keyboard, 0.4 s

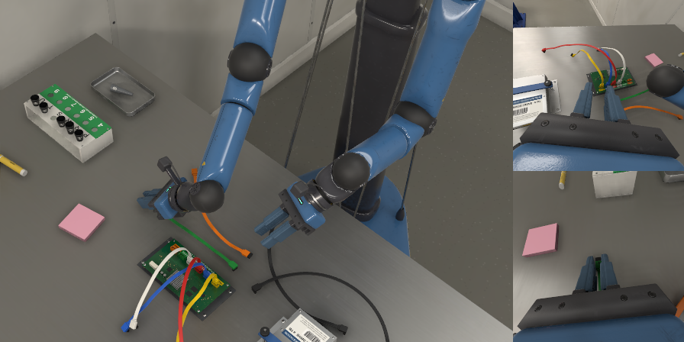R -199 1569 1206, -66 62 42, 53 0 85, 13. L 73 1410 997, -75 58 -32, -40 0 92, 25. Camera 1589, 3 77 64, 100 -4 0

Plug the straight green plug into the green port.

R> a2 r56 k5 q1 j1 x13
